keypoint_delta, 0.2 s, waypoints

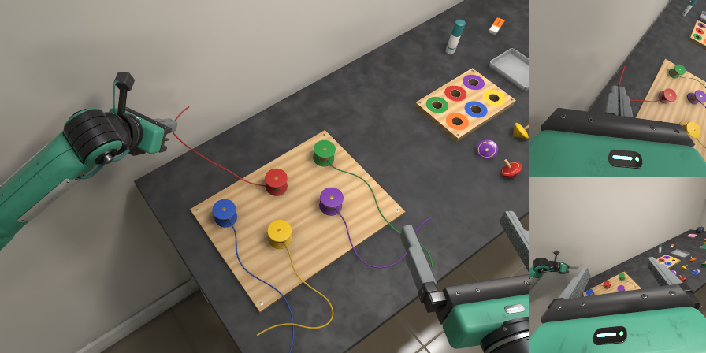R 199 490 239, -15 13 98, 99 4 15, 110. L -229 728 606, 38 66 64, 86 0 -51, 1. Camera 1712, -4 84 55, 100 5 0

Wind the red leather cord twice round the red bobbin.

R500500500501500499501500500 L577516564507490506516489502
